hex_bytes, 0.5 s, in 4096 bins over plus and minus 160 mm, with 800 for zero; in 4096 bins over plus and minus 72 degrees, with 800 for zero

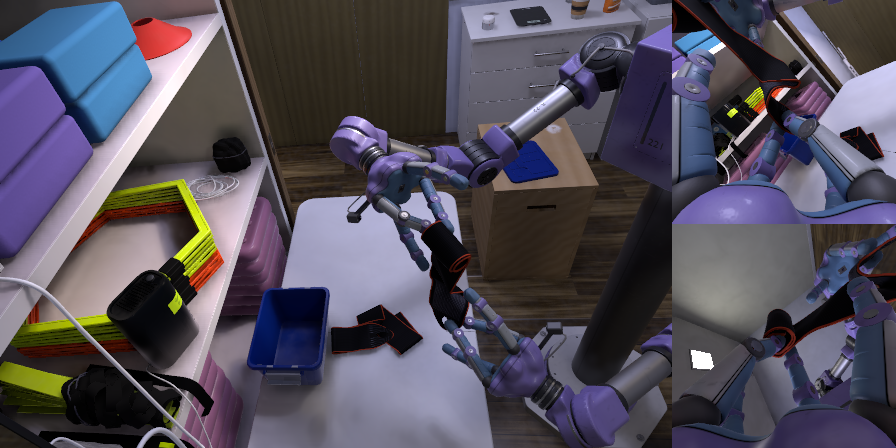R 100 594 574, 53 22 -82, 81 16 57, 1, tips 0 -10 182, 116 0 177, 1 10 184, -116 0 177. L 128 813 507, -69 -17 70, 71 0 71, 0, tips 0 9 183, 121 0 175, 0 -10 184, -121 0 174. Camera 1140, -10 69 71, 99 15 0

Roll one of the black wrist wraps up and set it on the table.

800800800800800800FFF80080080080080080080080080080080080076E7E67DB800800800FFF800800800800800800800800800800800800
